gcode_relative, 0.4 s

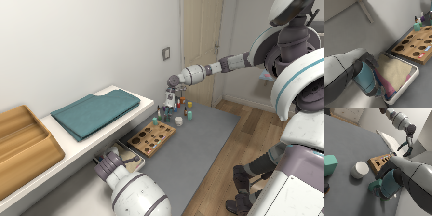R 615 -272 59, 20 6 -98, -5 100 5, 30, tips 22 33 153, 30 82 155, 6 83 154. L 764 226 94, 15 -14 -98, -71 67 -20, 74, tips 21 -10 153, 30 -105 155, 5 -105 154. Base. Camera 356 604 755, 27 -78 -57, -96 -27 -9

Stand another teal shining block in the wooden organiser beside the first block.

T1 G91 G1 X0.0 Y0.0 Z0.0 A0.0 B0.0 C0.0 S7.0
T1 M100 (thumb) -0.6 1.6 0.0
T1 M100 (index) 0.0 -5.4 0.1
T1 M100 (middle) 0.0 -5.8 0.1
T2 G91 G1 X0.0 Y0.0 Z0.0 A0.0 B0.0 C0.0 S74.7
